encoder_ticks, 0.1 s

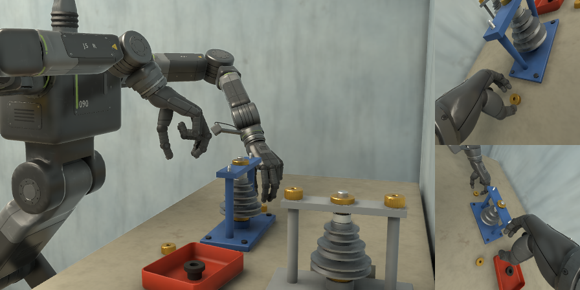R joints 99 59 -92 134 70 -62 43, 379 -131 1005, 1 0 -100, 79 62 1, 39, tips 15 20 124, 23 74 125, 7 74 125, -10 40 67, -22 39 60. L joints 97 53 -121 110 63 -28 29, 460 178 845, 0 0 -100, -74 67 0, 39, tips 15 -20 125, 24 -74 125, 6 -74 125, -10 -40 66, -21 -39 60. Torso joints 294. Base. Camera 781 -1010 1168, -34 93 -15, 94 35 -1
3174,2723,1006,3576,2850,1348,2535,39,15,20,124,23,74,125,7,74,125,-10,40,67,-22,39,60,3148,2655,668,3296,2768,1728,2382,39,15,-20,125,24,-74,125,6,-74,125,-10,-40,66,-21,-39,60,294,0,0,2048

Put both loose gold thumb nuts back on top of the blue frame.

3158,2808,1005,3572,2958,1410,2310,39,15,20,125,23,74,125,7,74,125,-10,40,66,-21,39,59,3149,2655,667,3295,2772,1728,2379,39,15,-20,125,24,-74,126,6,-74,126,-10,-40,66,-21,-39,59,294,0,0,2048
